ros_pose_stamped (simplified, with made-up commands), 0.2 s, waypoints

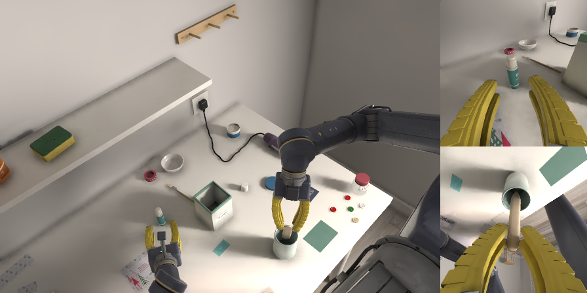R 348 69 183, -29 31 -90, -74 -68 0, 22. L 648 334 50, 88 -38 -29, -40 -92 0, 56. Camera 30 485 1068, 57 -38 -73, -61 -79 -6
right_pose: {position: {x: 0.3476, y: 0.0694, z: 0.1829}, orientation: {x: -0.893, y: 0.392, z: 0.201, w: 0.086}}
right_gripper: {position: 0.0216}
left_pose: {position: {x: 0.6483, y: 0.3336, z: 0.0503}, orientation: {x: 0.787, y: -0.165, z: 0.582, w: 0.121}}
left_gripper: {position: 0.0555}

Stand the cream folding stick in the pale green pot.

right_pose: {position: {x: 0.3528, y: 0.0637, z: 0.1543}, orientation: {x: -0.894, y: 0.392, z: 0.200, w: 0.089}}
right_gripper: {position: 0.0165}
left_pose: {position: {x: 0.6483, y: 0.3335, z: 0.0504}, orientation: {x: 0.787, y: -0.165, z: 0.582, w: 0.121}}
left_gripper: {position: 0.0547}
